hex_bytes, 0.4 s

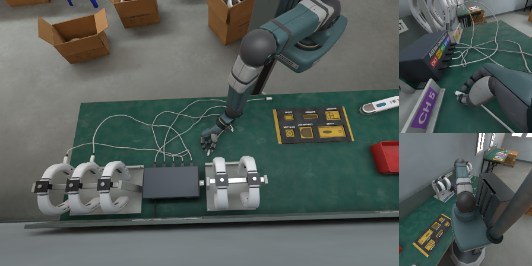R 14 973 254, -1 65 -76, -95 22 20, 3, tips 15 34 124, 16 60 125, 6 44 74. Base. Camera 989, -3 94 33, 100 3 0

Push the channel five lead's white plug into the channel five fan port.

7DC7B782A8117FB7F1F77800800800800800800800800800800800800
